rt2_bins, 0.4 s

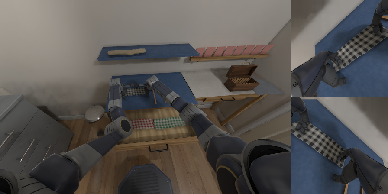R 687 -79 820, -7 1 -100, 100 4 -7, 52, tips 15 14 124, 23 80 125, 6 82 126, -10 41 65, -21 39 60. L 690 114 820, -8 -1 -100, -100 3 8, 52, tips 15 -14 124, 24 -80 126, 6 -81 126, -10 -40 66, -21 -39 60. Base. Head -6 49. Camera 113 -8 1442, 65 -7 -75, -10 -100 0

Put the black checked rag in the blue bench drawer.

0 108 128 128 128 128 128 120 128 128 128 128 128 128 129 127 128 128 128 128 128 128 128 107 127 129 128 128 128 119 128 128 128 128 129 128 128 128 128 128 128 128 128 128 128 128 128 128 128 128
